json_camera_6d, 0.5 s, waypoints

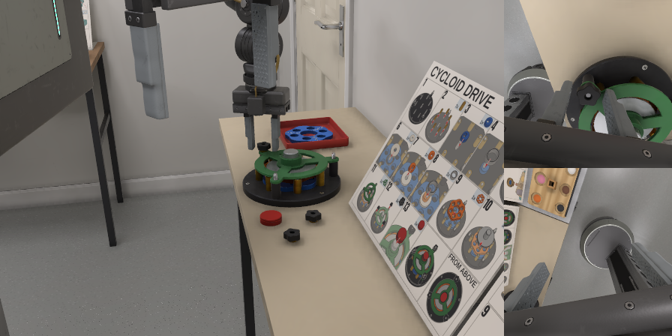R -33 -70 519, 5 92 38, -74 29 -61, 110. L 24 -51 1272, 5 92 38, 95 7 -30, 42. Base. Camera 511, -5 -92 -38
{"right": {"position": [-0.033, -0.070, 0.519], "rotation": [0.675, 0.252, -0.693, -0.736, 0.290, -0.611], "gripper": 0.110}, "left": {"position": [0.024, -0.051, 1.272], "rotation": [0.299, -0.379, 0.876, 0.953, 0.071, -0.295], "gripper": 0.042}, "base": [0.000, 0.000, 0.000]}

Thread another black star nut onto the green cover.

{"right": {"position": [-0.033, -0.070, 0.518], "rotation": [0.675, 0.253, -0.693, -0.736, 0.290, -0.611], "gripper": 0.110}, "left": {"position": [0.040, -0.070, 1.216], "rotation": [-0.168, -0.374, 0.912, 0.985, -0.107, 0.137], "gripper": 0.042}, "base": [0.000, 0.000, 0.000]}
